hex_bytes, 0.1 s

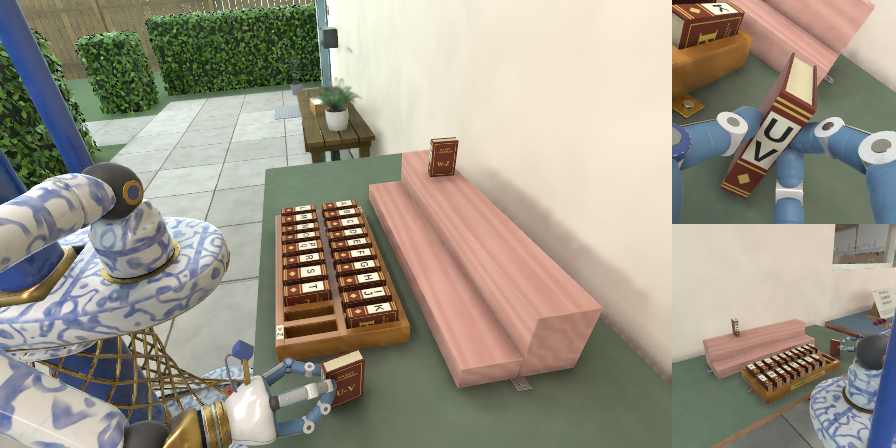R -48 498 317, 88 18 45, 45 3 -89, 15, tips 0 -23 146, 7 9 143, -8 9 142. Base. Camera 1430, -4 55 84, 100 7 0

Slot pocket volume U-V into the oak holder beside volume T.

8897967D28266CB82EFFF8008008008117F37FF7F77F27FE800800800
